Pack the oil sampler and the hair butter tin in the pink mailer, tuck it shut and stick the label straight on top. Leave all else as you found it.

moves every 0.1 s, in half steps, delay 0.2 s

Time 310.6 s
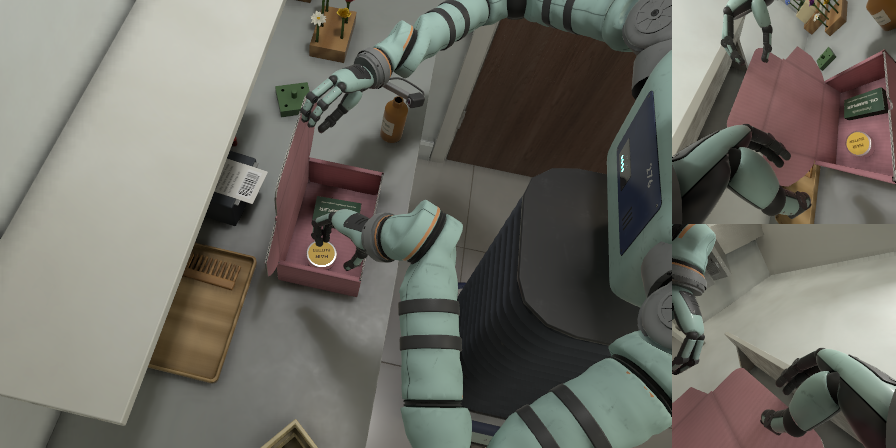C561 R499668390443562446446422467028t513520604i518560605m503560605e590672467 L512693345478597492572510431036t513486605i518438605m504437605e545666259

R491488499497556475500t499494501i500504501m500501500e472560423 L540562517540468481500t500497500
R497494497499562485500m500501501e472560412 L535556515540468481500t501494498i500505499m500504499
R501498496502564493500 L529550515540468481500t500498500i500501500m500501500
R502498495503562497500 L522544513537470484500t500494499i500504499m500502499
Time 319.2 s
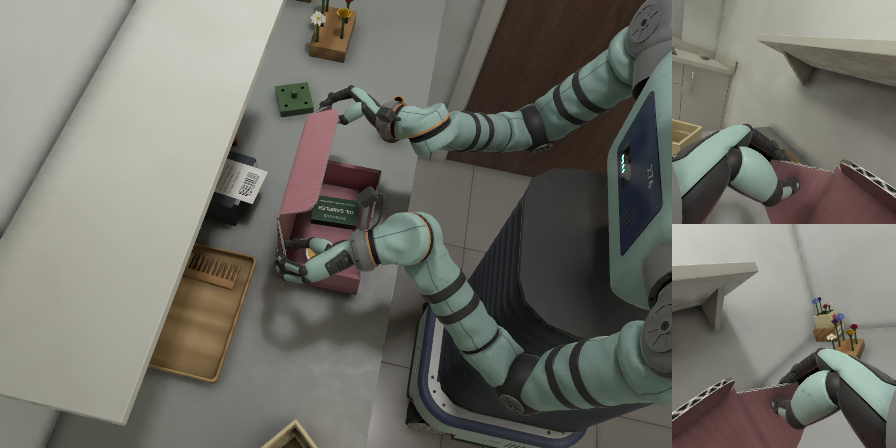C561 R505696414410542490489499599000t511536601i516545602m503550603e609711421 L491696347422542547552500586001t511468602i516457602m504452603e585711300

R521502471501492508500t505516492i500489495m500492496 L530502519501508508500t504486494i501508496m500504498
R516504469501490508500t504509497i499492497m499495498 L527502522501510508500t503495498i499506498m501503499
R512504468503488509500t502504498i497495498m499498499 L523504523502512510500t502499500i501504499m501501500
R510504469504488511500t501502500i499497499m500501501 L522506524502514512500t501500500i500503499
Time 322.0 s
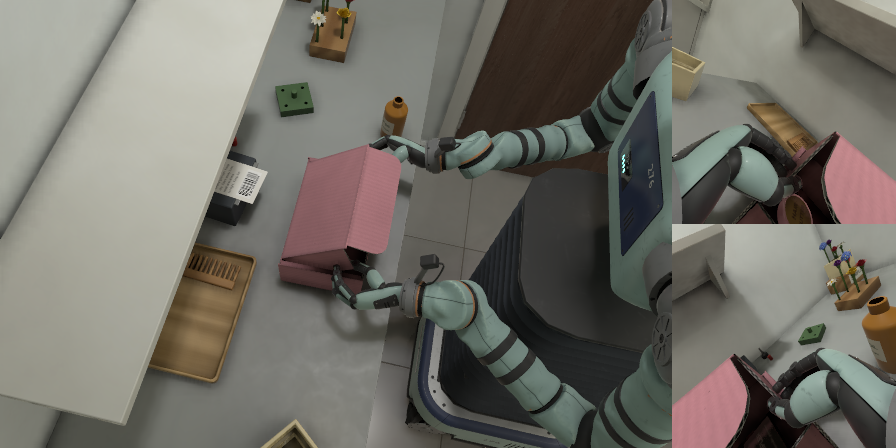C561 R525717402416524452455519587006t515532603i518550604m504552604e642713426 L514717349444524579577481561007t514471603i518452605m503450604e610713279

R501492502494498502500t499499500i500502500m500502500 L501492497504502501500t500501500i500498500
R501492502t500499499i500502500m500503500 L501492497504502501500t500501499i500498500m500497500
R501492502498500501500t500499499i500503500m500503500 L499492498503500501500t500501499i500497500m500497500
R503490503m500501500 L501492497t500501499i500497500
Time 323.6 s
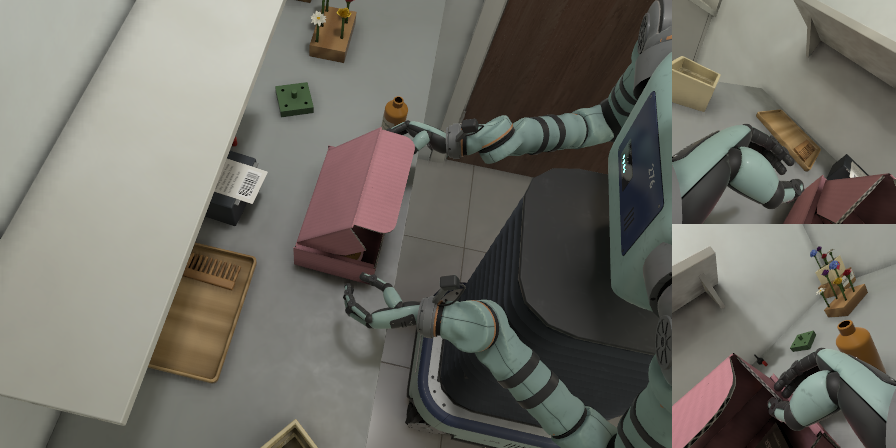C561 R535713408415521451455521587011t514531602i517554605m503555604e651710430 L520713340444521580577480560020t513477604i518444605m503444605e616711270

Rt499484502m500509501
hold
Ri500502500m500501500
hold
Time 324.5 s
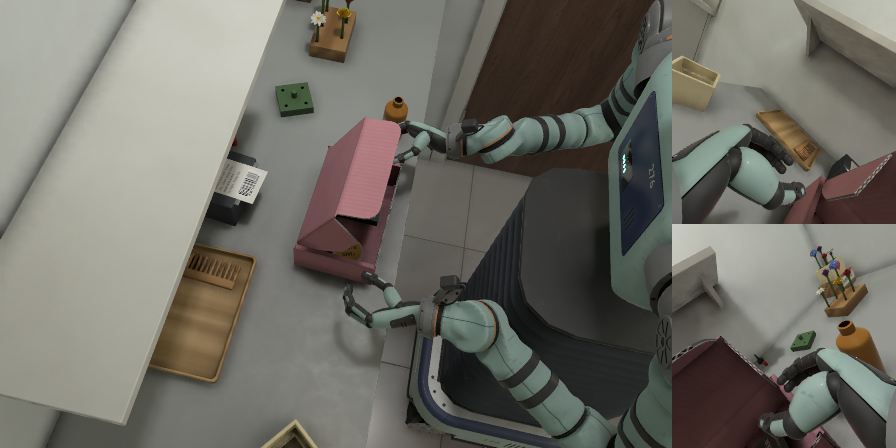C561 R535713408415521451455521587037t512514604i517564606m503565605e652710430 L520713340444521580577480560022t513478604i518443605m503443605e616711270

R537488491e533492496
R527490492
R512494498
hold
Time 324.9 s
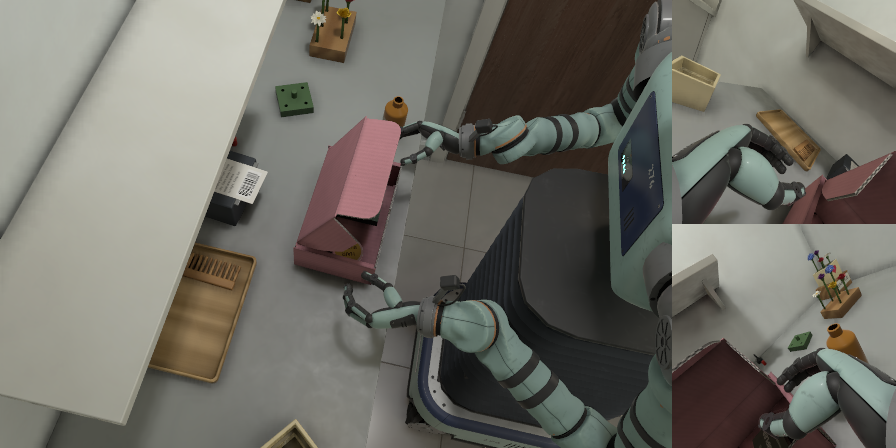C561 R542711406415521451455521587037t513514604i517564606m503565605e658709429 L520713340444521580578480560022t513478604i518443605m503443605e616711270

hold
R492488520501496497500t500506500i500495500m500495500 L489476504490506502500t500494500i500504500m500505500
R480480544502494495500 L476450509478516504500
R462470565505490492500i500494500m500495500 L466428519466526506500i500504500m500506500e387480458
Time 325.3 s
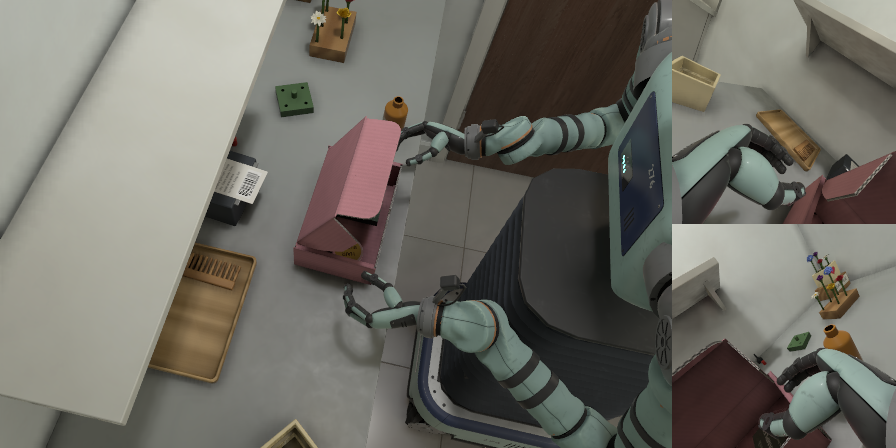C561 R542710408416522450454521586036t513515604i517563606m503564605e658708432 L519711341445523580579482559020t513477604i518444605m503444606e613711269

R445458576509488488500t500504500i500494500m500495500e424462619 L460412530455532510500t500495500i500504500m500506500e357466463
R427446563511486483500t500504500i500494500m500495500e396452613 L465406543448534510500t500496500i500504500m500506500e348458487
R416440537513486478500t500504500i500494500m500495500e374448591 L475408554448532510500t500496500i500504500m500506500e354452515
R413440500516486473500t500504500i500494500m500495500e352452556 L488416566448532510500t500495500i500504500m500506500e364452541
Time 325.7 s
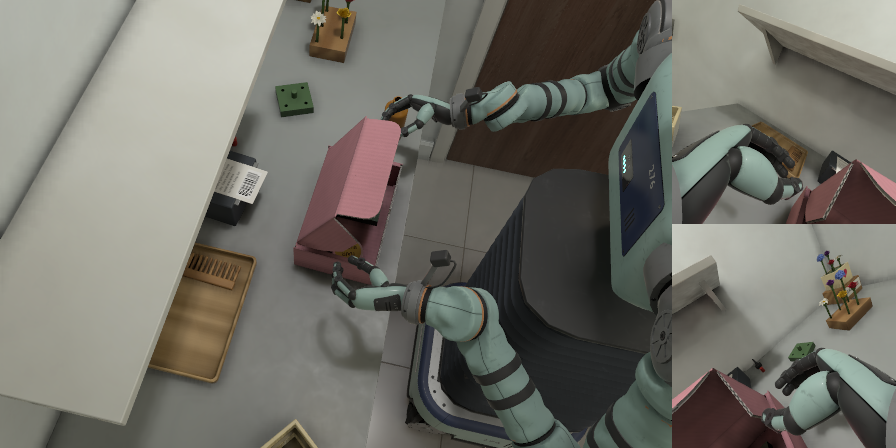C561 R532704421422530445449521584024t513521604i517557606m503558605e641701455 L512697346459543580589501545009t513471605i518449605m503451606e584704264

R416446463520484467500t500504500i500494500m500495500e339458519 L500426575447532513500i500504500e379452564
R428460431523482464500t500504500i500494500m500495500e339464485 L512446579448530515500t500495500i500505500e400454575
R443472408522482462500t500505500i500493500m500495500e348464458 L517466577448528515500i500505500e419454575
R465488398521480458500t500505500i500493500m500495500e365466441 L518492560452528513500t500499499i500502500m500501499
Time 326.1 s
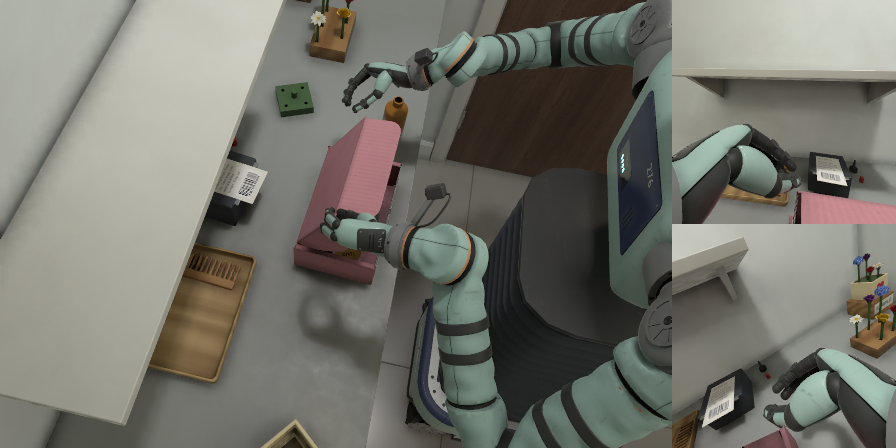C561 R513693418438553442444522580012t513525605i517549606m503552605e607692461 L510681361471570565596524518000t513466605i518453605m503457606e558694277

R482500398521478458500t500505500m500495500e389468434 L514516538460524513500t501488496i499508497m501504498
R494506419518482468500t500505500m500494500e420474444 L508530516477514508500t503475488i499516492m501509495
R503508444511488477500t500505500m500495500 L507536502t504470483i498519489m501510494
R510512462504494488500t500506500 L517530494t503479490i500514493m500506497
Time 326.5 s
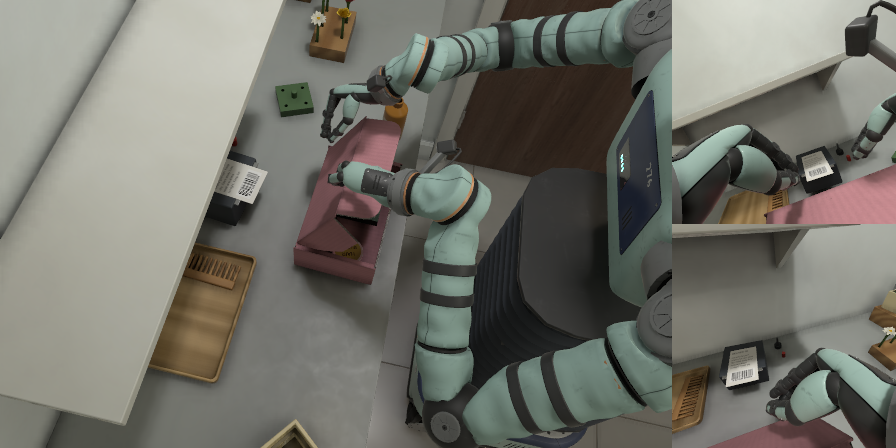C561 R506693397466577445440527575000t513531605i517542605m503546606e583685448 L513682372473586544593535490000t513463604i517456605m504459605e550688284

R514518474t501511496i500494498m500496498 L525518493t502489495i500508497m500502499
R516520479t501504498i500498499m500499499 L530518493t501499498i501502499m500499500
R517520481t501503499i500499500 L530522493499500498500t501501500i503501500m500499501
R517522483t501504499i499498499m500499500 L527522492t500501499m500499501
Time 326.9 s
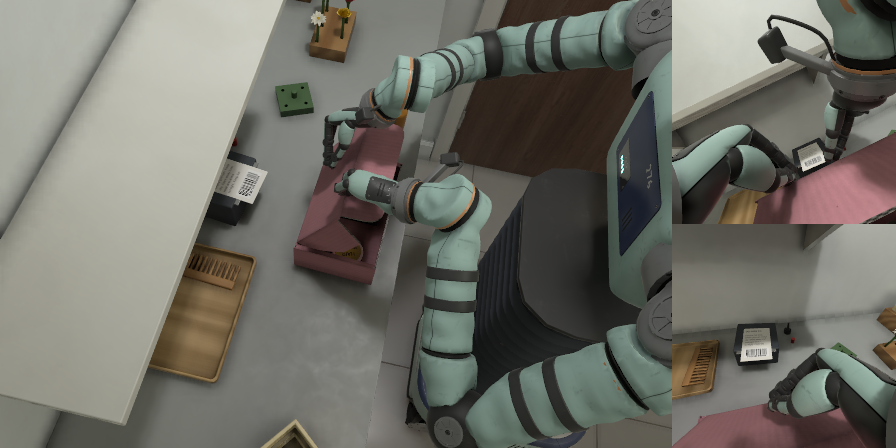C561 R508697389475581447439529574000t512535605i518541605m503541605e581686443 L517688371473586544593535489000t512460603i516455606m503460604e554692281

R517522487t501506499 L527524492
R517520489t501505499 L525524493e516508486
R518518491t501504499i501500500 L521524494e512506485
R511512496t501503499i501501500m501500500 L516514496
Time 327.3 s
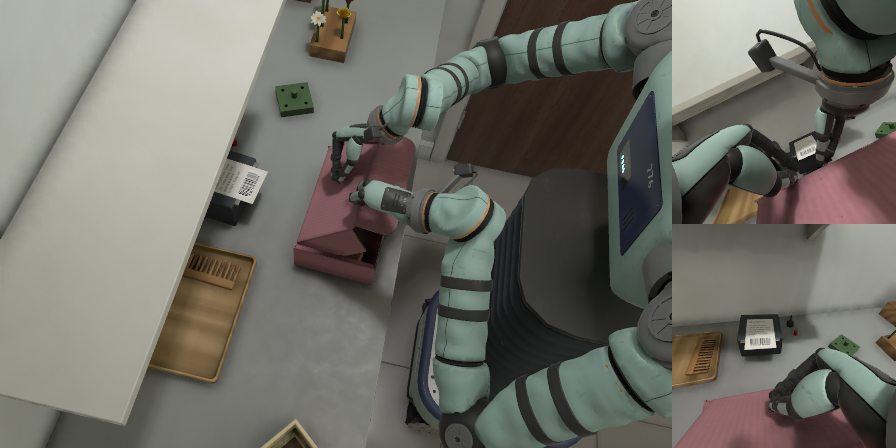C561 R512703385475581447439529574000t512533605i517540605m503541605e584690442 L523694369473586543593535489000t513463603i519455606m503461604e558695279

R504508499 L514502497499500498500
R502504499 L527488492495504487500i499502499
R502500499 L552480490491510476500
L576490491486514462500e514520538
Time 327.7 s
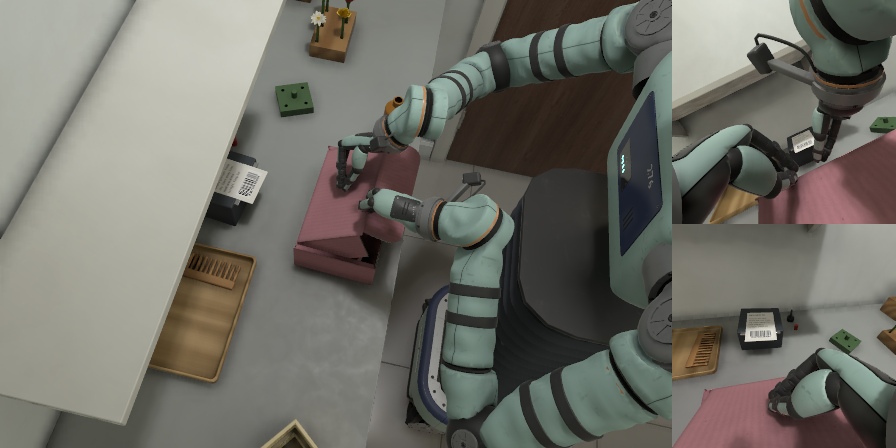C561 R513706385475581447439529574000t512533605i518540605m504541605e585691442 L528695368478588542594530487000t512463603i519455606m503460605e560696279

Rm499500500 L591508499483518453500e522526554
R502500499 L591528511480520452500e531528557
L584546520481518454500t500498500e531522548
L567562533485514465500e526518535
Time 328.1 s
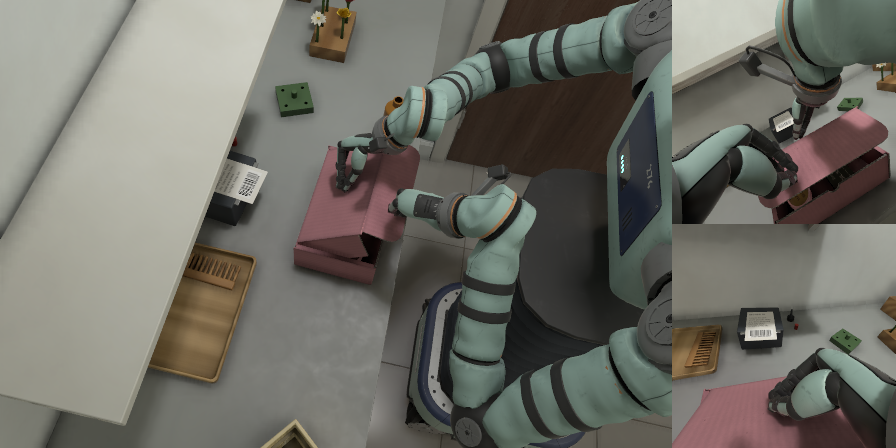C561 R513706385475581447439529574000t512533605i518540605m503541605e585691442 L547698368511594532596498473000t512463603i518455605m503460605e565702289

R503502501 L540568541490508478500m501500500
R494508502 L497558533496502495500
R489516504 L463546522504496511500
R486520503 L454538515507494519500
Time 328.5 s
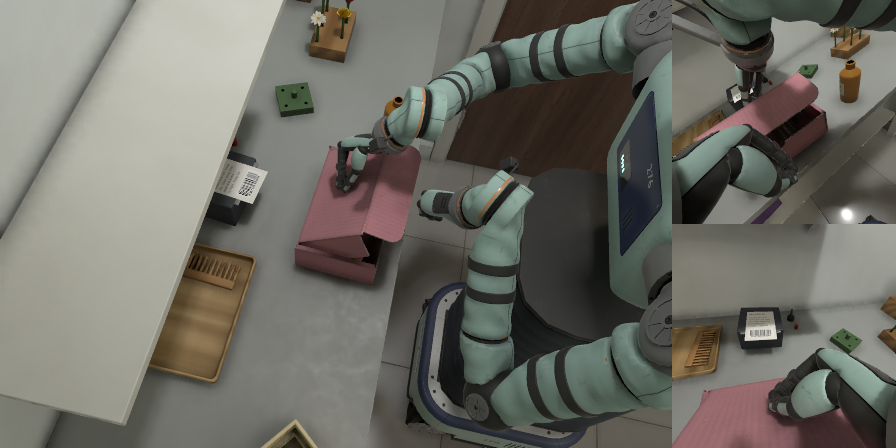C561 R513707385474581447439529574000t512533605i518540605m503539604e585691442 L555712375529593522592479468000t513463603i518455605m504459605e569705293

R486520503t500504498m500503502 L455528510506494521500
R486520503t500504498 L449516512508492521500
R490518502t500505498 L448510515508492521500
R500518500t500506498i500500499m500503502 L467506510506494521500
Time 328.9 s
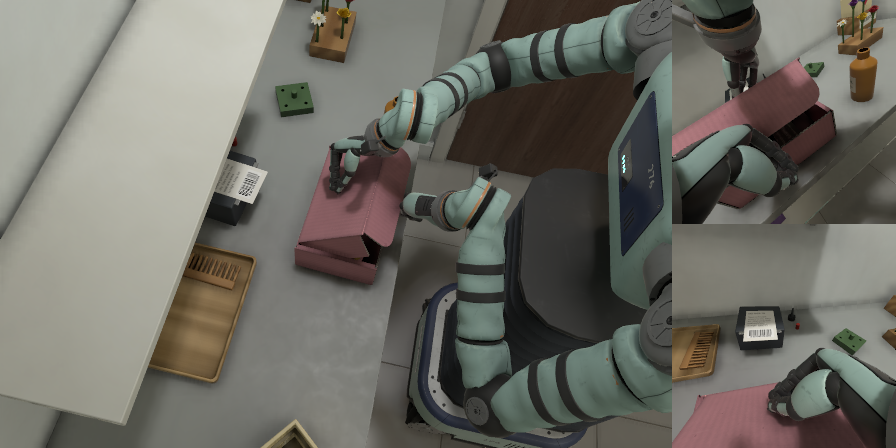C561 R509710386475581447439530574000t512532605i518540605m504537602e585691442 L545719378514595528596494472000t513463603i518455605m504460605e568704290

R508518497 L487500505505494519500
R509516497 L499500503507494519500m499499500
R511518496 L503500501507494519500e504500492
R511518496 L510496498503496514500
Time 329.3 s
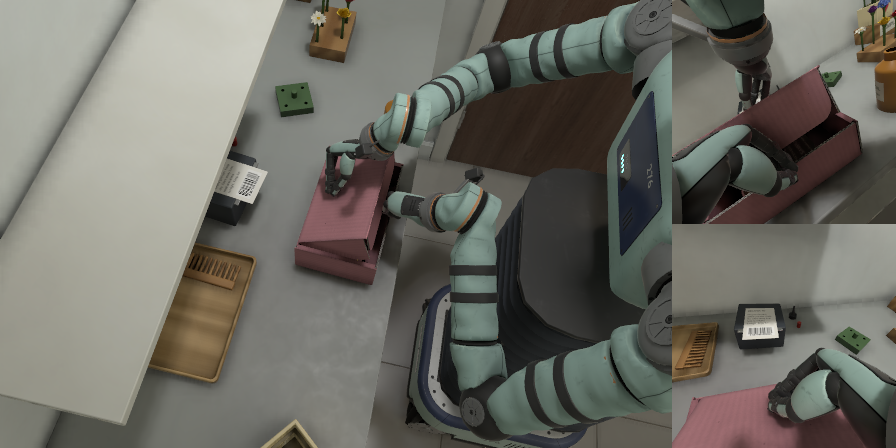C561 R509713386474581447439530574000t512532605i518540605m504537602e586692442 L540721380499595532597509476000t513463603i518455605m504461605e568704289

R511518496 L518492496503498508500
L513494495i500503499
hold
Rt500505498 L502496499
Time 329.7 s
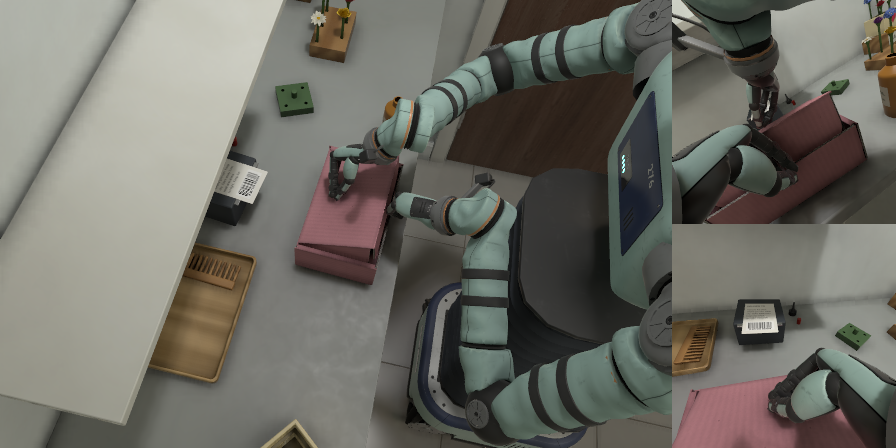C561 R511716385475581447439530574000t512533605i518540605m504538602e588693442 L542720380491593534596517479000t513463603i518455605m503460605e570705288

Lm501500500
R504500499i500501500 L503496497t500499499i499502499
R509482497 L512492485t500504500i500497500m500495500
R519464495e495494504 L519488470t500514501i500489501m500489501
R536458493 L512484462500500506500t499520501i501484501m500481501
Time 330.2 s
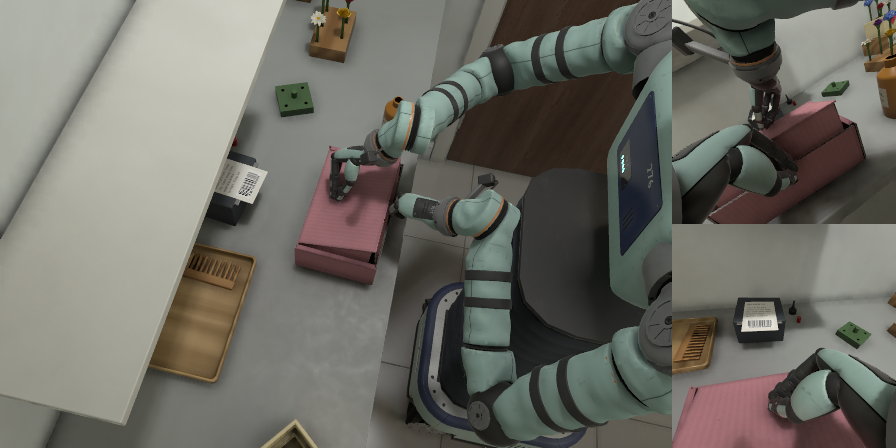C561 R511715385475581447439530574000t512533604i518540605m504539603e588693442 L543720379491593534596517479000t513463603i518456605m504459605e571705287

R552462490 L497482458500500513500t500518500i500486500m500483500
R566470489 L485480459501502515500t500510500m500489500e485480452
R572482486e542540474 L473480461500502517500e476472451
R553508489t500504499e551548464 L467482463500502517500e478470453
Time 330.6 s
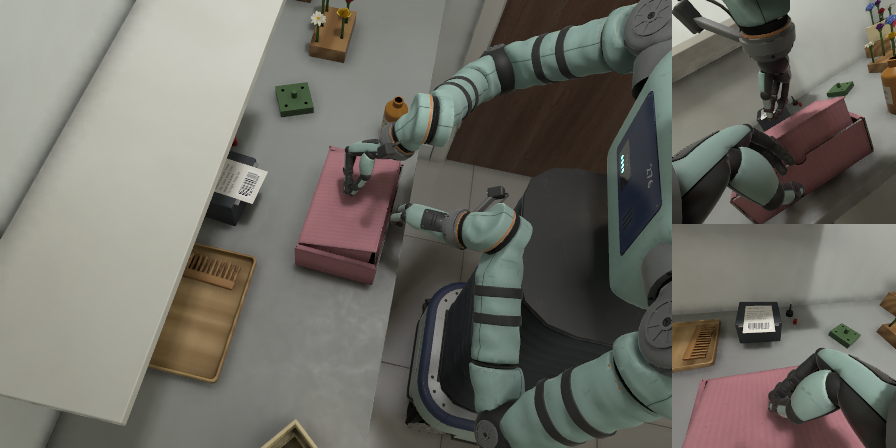C561 R522707383474581447439529574000t512533604i518540605m504540604e590695443 L542716369485592535595524478031t512483604i518439606m503440605e571703277

R532532495e545536477 L465482464502502518500t500500501m500499500e482470451
R516546496e533518496 L465480464502502518500e482468451
R506550498 L465480464501502519500e485466454
R501546502i501502500 L464482464501502519500e488466455
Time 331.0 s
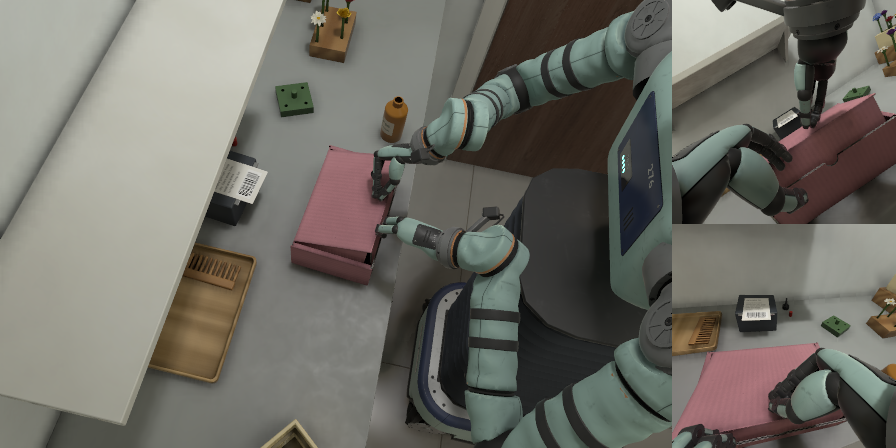C561 R530713382475581447439529574000t512533604i518540605m504539603e600703438 L534712361473589536590537477033t512484605i518438605m503438605e566696266

R500540500 L464482464501502519500e490464457
R497522491 L465482464501502519500e493464458
R491504482 L468482465502502518500e496466461
R488502474 L471484468502500516500e498472467
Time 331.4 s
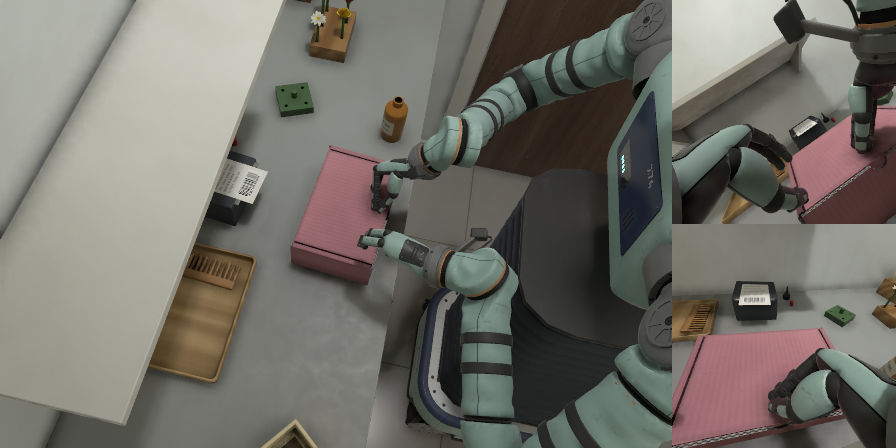C561 R530721382475581447439529574000t512532604i518540605m504538603e602703440 L526709354462585537584548476033t512484605i518438605m503438605e564688256

R487498477 L471486479503500514500
R491478488 L466494506502502510500
R496456506500498500500 L460502536
R491446533502490499500 L446506562499500504500e460514564
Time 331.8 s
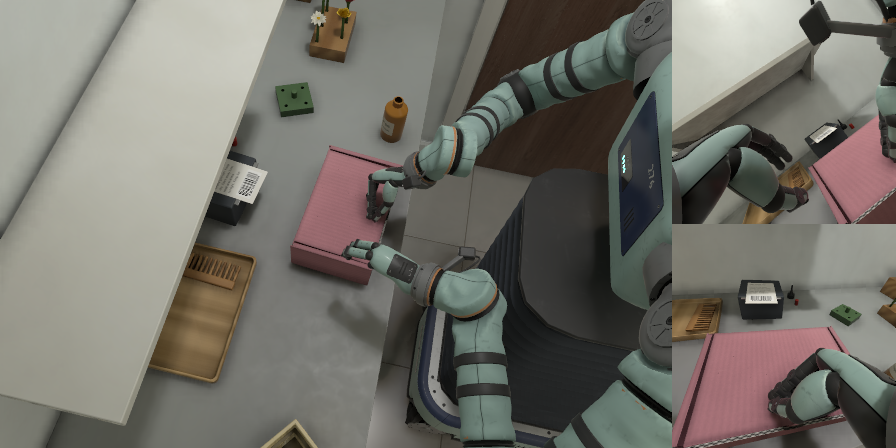C561 R527719377475581447439529574000t512533604i518540605m504539604e599703436 L518706350453579539577558476033t512484605i518438605m503438605e563684252

R485448559502482499500 L432506580500500506500e451512582
R478456580502474499500 L424508590500500506500e451508593
R474466593504470499500 L424508590500500506500e456500595
R473468595504468501500 L427512584500500506500e462496593
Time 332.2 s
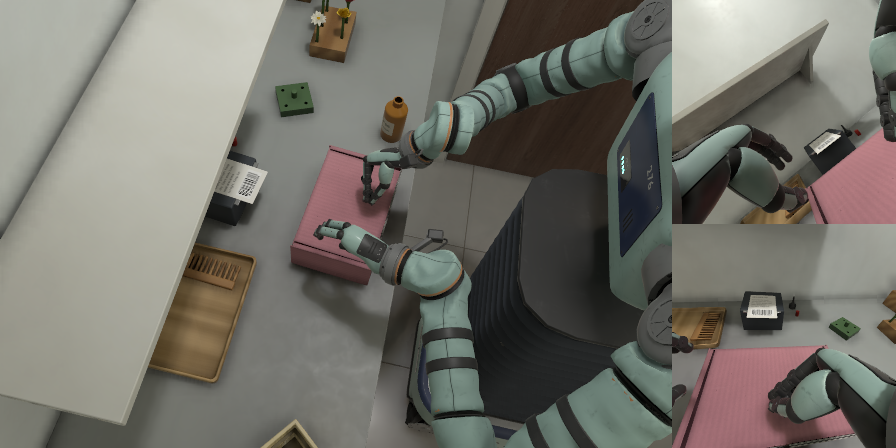C561 R524709389483582445430529566000t512533604i518540605m504540604e596697445 L503708366450577539575561476033t512484605i518438605m503438605e553687269

R475470590504470501500 L428518577502500506500e467492591
R481476571502476499500 L433524567
R487482547502482499500 L442526556
R494488524 L454524543
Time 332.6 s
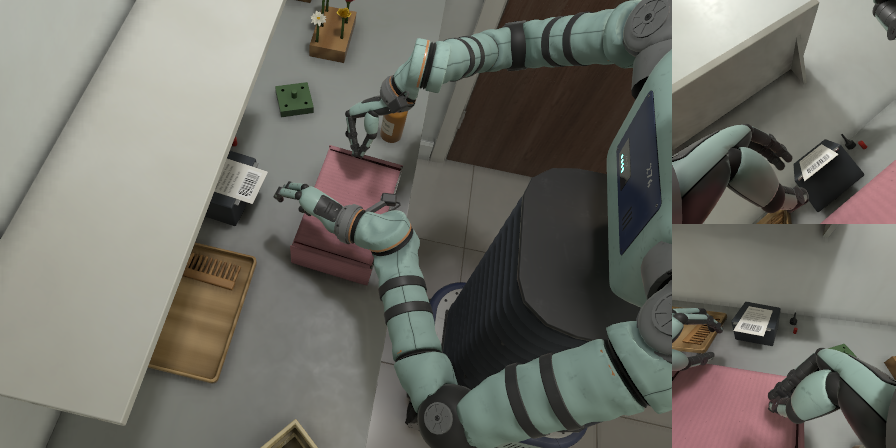C561 R519704406494584445419528551000t512533604i518540605m504540604e598687460 L488712382447575540573564476033t512484605i518438605m503438605e546685289

L465518532
L483508517500500500500
Ri500501500 L497500503
hold
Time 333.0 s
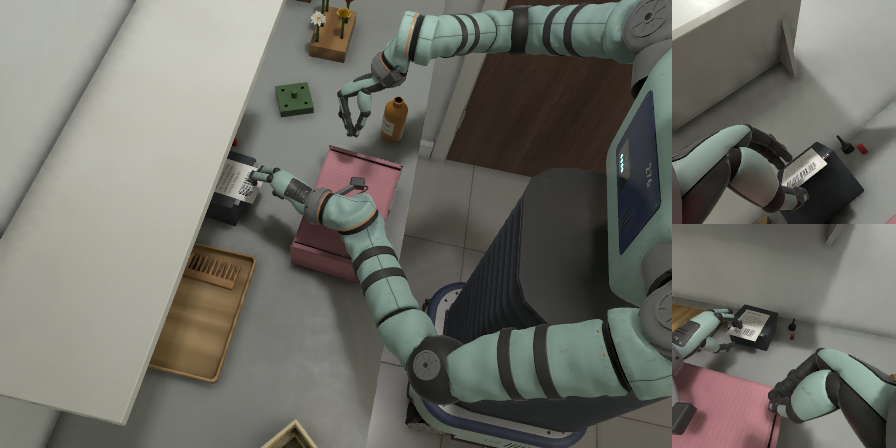C561 R518702411497584445416528546000t512533604i518540605m504540604e598686462 L478718391447575540573564476033t512484605i518438605m503438605e545684300

hold
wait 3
R503498497
hold
R501498497
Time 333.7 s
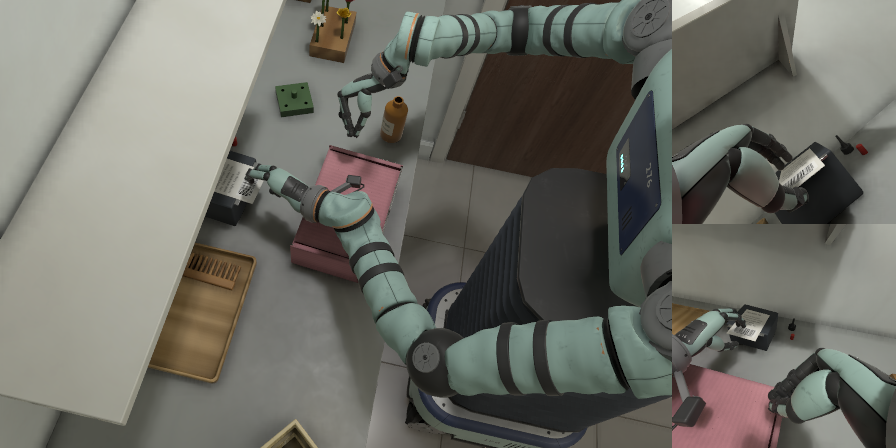C561 R518703411497584446416527547000t512533604i518540605m504540604e598686461 L478718391447575540573564476033t512484605i518438605m503438605e545684301

hold
hold
L494512500500502500500t500493500i499505500m500505500
L484524504
L475518507i500505500m500505500
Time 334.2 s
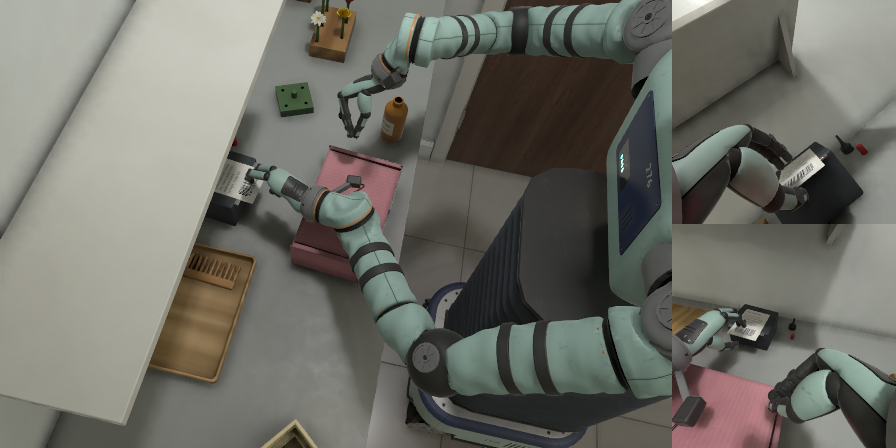C561 R518703411497584446416527547000t512533604i518540605m504540604e598686461 L477719391447575540573564475031t512483605i518439605m503439605e545684301

L470504511t500494500i500506500m500505500e492482537
L481496507501500504500t500495500i500505500m500505500
L496492499502500506500t500494500i500506500m500505500
L505490496502500506500t500494500i500506500m500505500
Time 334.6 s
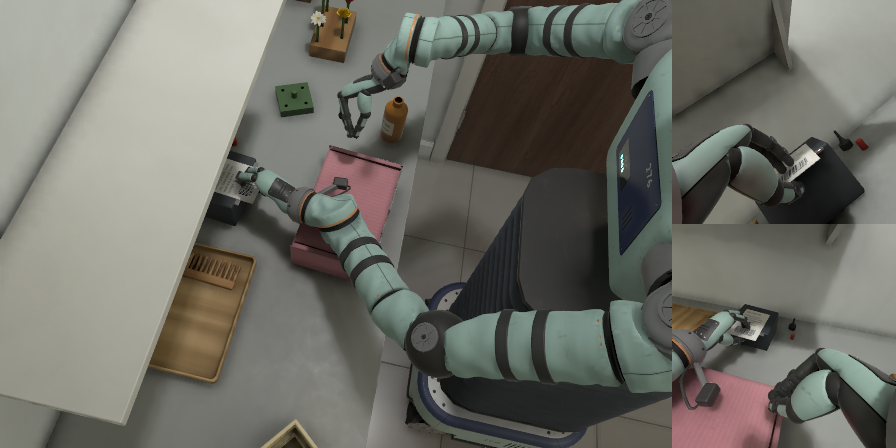C561 R518703411497584446416528547000t512533604i518540605m504540604e598686461 L471722394446574541571565475015t513474605i518447606m503446605e545682307

L507488495503500508500t500494500i500506500m500499500
L507490495503500508500t500494500i500506500m500498500
L508492497503500508500t500494500i500506500
L506494498503500508500t501491497i500506498m500504499
